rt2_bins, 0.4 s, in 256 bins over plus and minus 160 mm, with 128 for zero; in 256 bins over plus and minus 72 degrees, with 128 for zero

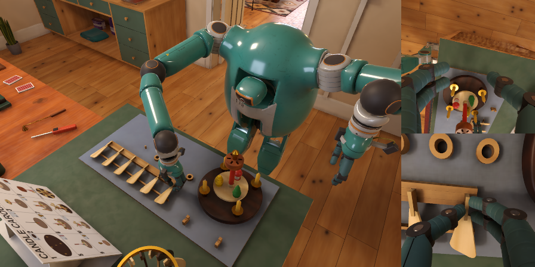R 540 -86 40, -5 1 -100, -14 99 1, 3, tips 0 -11 145, 12 8 146, -12 10 147. L 392 365 306, 0 0 -100, 99 17 0, 50, tips 0 34 145, 12 -33 147, -12 -33 147. Base. Camera 946 321 850, -59 -41 -69, -58 81 0

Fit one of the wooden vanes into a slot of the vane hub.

0 128 127 131 135 128 128 255 128 128 128 128 128 128 128 128 128 128 128 128 128 128 128 153 128 128 128 128 128 128 128 128 128 128 128 128
